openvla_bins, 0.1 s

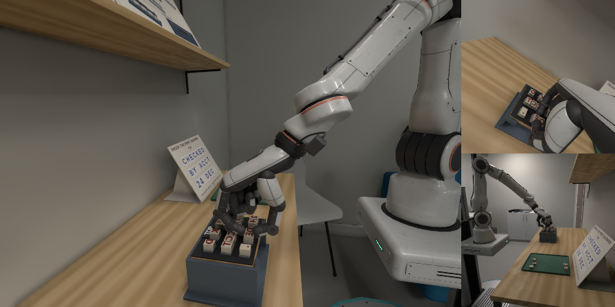R 37 170 472, 3 98 17, -96 -2 28, 5, tips 24 47 156, 26 82 156, 9 64 89, -14 61 79, -31 59 72. Base. Camera 379, -3 -97 -24

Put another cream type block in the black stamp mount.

129 126 127 132 127 131 15 128 128 128 128 128 128 128 128 128 128 128 128 128 128 128 128 128 128
